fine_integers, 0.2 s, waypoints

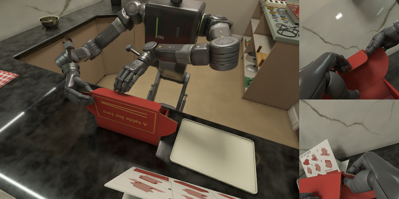R 594 -132 194, 1 94 -33, 100 -1 0, 0, tips 16 39 124, 17 51 124, 4 52 125, -12 52 122, -28 51 109. L 497 -59 187, 65 -15 -74, -75 1 -66, 59, tips 15 -9 125, 21 -84 125, 4 -83 125, -12 -85 122, -27 -87 109. Base. Camera 919 213 621, -67 -24 -71, -37 93 4
59369,-13155,19392,-14610,-14465,-10395,0,1614,3940,12388,1723,5133,12415,388,5163,12536,-1216,5159,12183,-2753,5075,10913,49721,-5907,18704,-17753,19081,-8323,5908,1477,-931,12491,2139,-8423,12526,386,-8255,12477,-1214,-8506,12170,-2729,-8725,10891,0,0,0

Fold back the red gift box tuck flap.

59378,-13195,19224,-14681,-14407,-10325,20,1515,5640,11688,1923,4433,12115,488,4663,12236,-1116,4759,11983,-2656,4917,10815,49051,-5800,18459,-17928,19201,-8229,6715,1477,-331,12391,2139,-9023,12526,386,-8955,12577,-1214,-9106,12170,-2729,-8925,10891,-7,-8,-1
